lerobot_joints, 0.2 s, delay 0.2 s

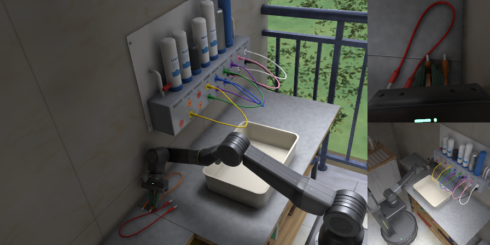R joints -1 78 28 -151 -80 76, 796 179 815, -7 48 -87, 99 15 0, 12. Torso joints 403. Base. Camera -32 890 1992, 52 -63 -58, -82 -55 -13
{"j1.pos": -1.1, "j2.pos": 77.6, "j3.pos": 27.8, "j4.pos": -150.6, "j5.pos": -80.2, "j6.pos": 76.2, "grip.pos": 11, "t1.pos": 403.3, "forward.pos": 0.0, "left.pos": 0.0, "turn_left.pos": 0.0}

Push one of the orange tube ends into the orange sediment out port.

{"j1.pos": -1.0, "j2.pos": 75.8, "j3.pos": 29.0, "j4.pos": -147.9, "j5.pos": -81.3, "j6.pos": 76.7, "grip.pos": 0, "t1.pos": 403.3, "forward.pos": -0.1, "left.pos": 0.0, "turn_left.pos": 0.0}
